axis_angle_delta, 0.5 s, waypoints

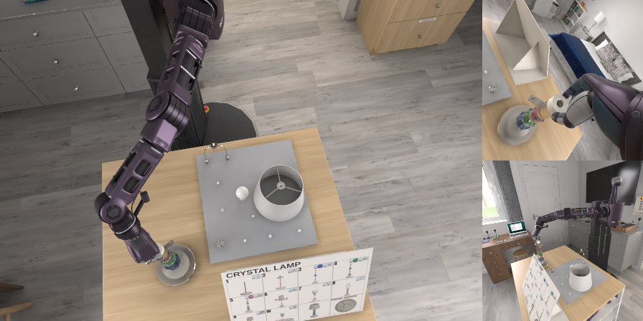R 43 -774 279, 0 0 -100, 71 -70 0, 13, tips 12 21 104, 12 58 105, 6 37 58, -8 34 52, -18 33 47. Base. Camera 324 -924 1248, -8 42 -91, 99 12 -3

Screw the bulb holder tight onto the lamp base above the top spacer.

position: 0.0 0.1 0.1; rotation: 0.03 0.02 -1.00 11.5; gripper: 0.0; thumb: 0.4 3.1 -1.3; index: 0.6 -3.3 -1.6; middle: 0.0 0.0 -0.5; ring: 0.0 0.0 -0.3; little: 0.0 0.1 -0.3
base: 0.1 0.0 0.1
